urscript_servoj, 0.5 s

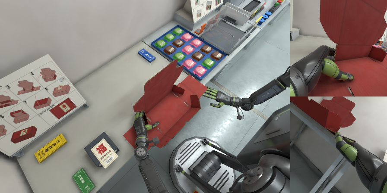R joints 21 57 -96 97 -97 -53 146, 330 -187 712, 58 35 -73, 63 37 68, 42, tips 74 92 59, 27 144 96, 4 154 102, -18 145 97, -40 124 84. L joints 1 41 -21 86 131 -26 -47, 470 204 796, 22 -81 -55, -94 -2 -34, 90, tips 37 8 122, 20 -104 125, 4 -91 126, -12 -107 122, -28 -105 102. Torso joints 435. Base. Camera 249 422 1597, 37 -31 -87, -64 -77 0
servoj([0.3608, 1.0024, -1.6741, 1.6889, -1.6978, -0.9256, 2.5404]) # right
rq_move(144) # right
set_thumb([0.074, 0.092, 0.059]) # right
set_index([0.027, 0.144, 0.096]) # right
set_middle([0.004, 0.154, 0.102]) # right
set_ring([-0.018, 0.145, 0.097]) # right
set_little([-0.040, 0.124, 0.084]) # right
servoj([0.0165, 0.7144, -0.3699, 1.5038, 2.2894, -0.4553, -0.8120]) # left
rq_move(15) # left
set_thumb([0.037, 0.008, 0.122]) # left
set_index([0.020, -0.104, 0.125]) # left
set_middle([0.004, -0.091, 0.126]) # left
set_ring([-0.012, -0.107, 0.122]) # left
set_little([-0.028, -0.105, 0.102]) # left
set_torso([0.435])
set_base([0.000, 0.000, 0.0000])

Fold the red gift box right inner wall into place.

servoj([0.3898, 1.0673, -1.6251, 1.8524, -1.6528, -0.8979, 2.4540]) # right
rq_move(142) # right
set_thumb([0.074, 0.093, 0.059]) # right
set_index([0.027, 0.148, 0.091]) # right
set_ring([-0.019, 0.145, 0.096]) # right
set_little([-0.040, 0.125, 0.083]) # right
servoj([-0.0046, 0.6564, -0.3299, 1.4741, 2.2778, -0.4746, -0.9148]) # left
rq_move(49) # left
set_thumb([0.001, 0.004, 0.122]) # left
set_index([0.020, -0.103, 0.125]) # left
set_ring([-0.012, -0.106, 0.122]) # left
set_little([-0.028, -0.104, 0.102]) # left
set_base([0.000, 0.000, 0.0002])
